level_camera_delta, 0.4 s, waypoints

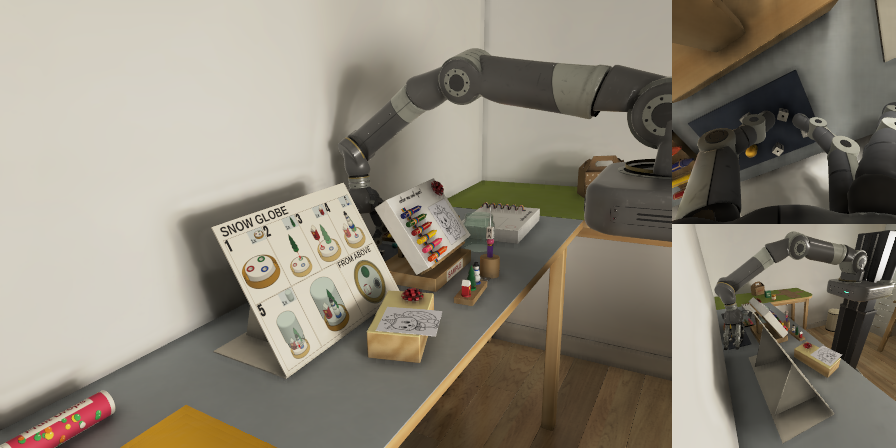R 56 475 1423, 4 100 -8, -90 0 -44, 23, tips 0 -24 176, 30 124 157, 0 22 178, -30 125 157. Camera 518, -2 27 96, 100 6 0

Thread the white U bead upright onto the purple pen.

R500513500500500500500t500501500i500500500m500500500r500500500
